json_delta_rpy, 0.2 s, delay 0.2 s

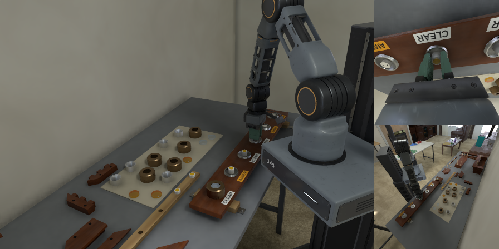R 44 -342 867, 0 0 -100, 78 62 0, 19. Base. Camera 657 584 1474, -29 -85 -45, -93 36 -6

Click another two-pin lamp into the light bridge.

{"arm": {"position": {"x": 0.2, "y": 0.1, "z": -2.7}, "grip": 0.08}}
